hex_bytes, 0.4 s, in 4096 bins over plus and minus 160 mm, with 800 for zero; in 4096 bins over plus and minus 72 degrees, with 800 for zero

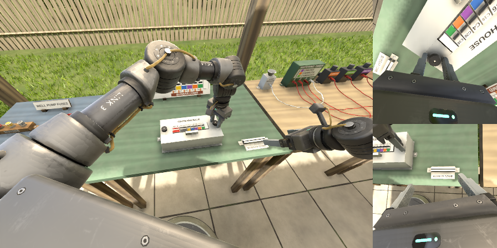R 351 418 299, -23 79 57, 93 0 37, 110. L 146 511 455, 0 100 1, -59 -1 81, 37. Base. Head 16 49. Camera 1454, 0 75 66, 100 0 0

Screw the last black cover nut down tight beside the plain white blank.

8008008008008008000008058067FE8078049DAD7E800800800800800
